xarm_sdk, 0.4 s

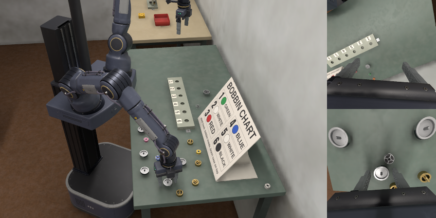R 564 -311 26, 0 0 -100, 76 65 0, 56. L 309 478 344, 0 0 -100, 0 100 0, 110. Base. Camera 889 -1094 1155, -31 70 -65, 91 41 0
right.set_servo_cartesian([564.3, -311.3, 25.7, -179.9, 0.3, 130.4])
right.set_gripper_position(435)
left.set_servo_cartesian([309.5, 478.4, 343.9, -180.0, -0.1, -180.0])
left.set_gripper_position(850)
base.move(0.0, 0.0, 0.0)

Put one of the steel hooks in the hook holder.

right.set_servo_cartesian([564.0, -311.4, 26.1, -180.0, 0.1, 130.4])
right.set_gripper_position(126)
left.set_servo_cartesian([309.6, 478.6, 343.9, -180.0, -0.1, -180.0])
base.move(0.0, 0.1, 0.0)
